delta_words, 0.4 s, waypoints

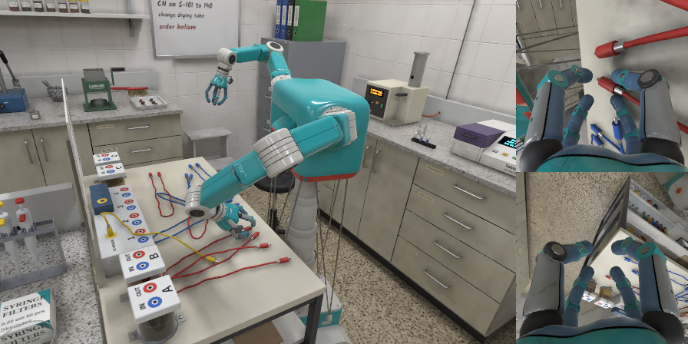R -195 404 1577, -28 96 -7, 24 0 -97, 34, tips 0 -24 124, 24 0 123, 0 24 123, -24 0 123. L -13 625 881, 63 65 42, 0 55 -84, 34, tips 0 23 123, 24 0 123, 0 -24 123, -24 0 123. Base. Camera 649, 2 44 90, 100 -4 0

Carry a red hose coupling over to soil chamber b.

R right 0 open 1i500500500m500500500r500500500 L right 4 up 62 near 8 tipnear 1 cw 6 tipleft 4 open 1t500501500i500500499m500500500r500500500 B500500500
